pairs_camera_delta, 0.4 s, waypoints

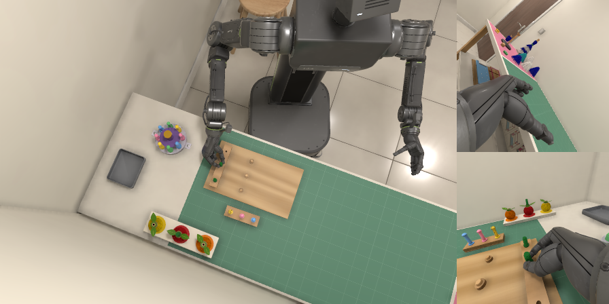R -32 45 1359, 48 72 51, -79 60 -12, 2, tips 12 27 104, 13 48 105, 6 37 58, -8 34 52, -17 33 47. L 649 40 1318, -67 70 -25, -74 -67 8, 81, tips 13 10 103, 18 -89 104, 3 -89 105, -11 -90 102, -24 -88 86. Base. Camera 1384, -2 -21 -98

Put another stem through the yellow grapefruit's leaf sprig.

R: position x=-25 y=+9 z=-65 rotation rx=+0.2 ry=+1.4 rz=+6.6 grip=-2 thumb thumb_x=+0 thumb_y=+8 thumb_z=-2 index index_x=+1 index_y=-7 index_z=-2 middle middle_x=+0 middle_y=+0 middle_z=-3 ring ring_x=+0 ring_y=+0 ring_z=-2 little little_x=+0 little_y=+0 little_z=-2 | L: position x=+0 y=+0 z=+0 | base forward=+0 left=+0 turn_left=+0.0
